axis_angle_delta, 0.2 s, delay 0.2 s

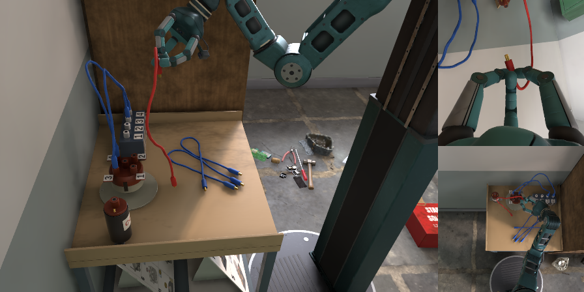R 561 -105 369, 68 63 -39, -23 68 69, 8, tips 0 -10 152, 12 7 150, 12 -7 130. Base. Camera 659 632 705, -26 -74 -62, -96 29 5

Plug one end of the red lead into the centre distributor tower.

position: 0.0 0.0 0.0; gripper: 0.8; thumb: 0.0 2.1 -1.3; index: -2.2 -1.3 -1.6; middle: 0.0 0.0 0.0
base: 0.0 0.0 0.0
